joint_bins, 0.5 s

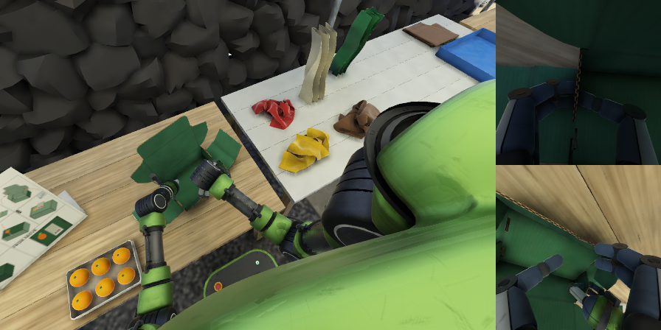R joints -27 -3 110 -25 -79 -117, 470 -42 891, 6 23 -97, -85 53 7, 43, tips 0 -30 132, 12 30 135, -12 30 135. L joints -13 -3 96 26 -48 98, 570 114 836, 53 18 -83, 31 -95 -2, 0, tips 0 4 125, 12 -10 130, -12 -10 131. Torso joints 680. Base. Head -29 60. Camera 89 -32 1669, 44 -24 -87, -48 -88 0

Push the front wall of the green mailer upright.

126 126 129 125 130 126 67 128 127 127 128 128 127 128 128 127 128 127 129 128 128 128 0 128 128 128 128 128 128 128 128 128 128 128 128 128 128 128
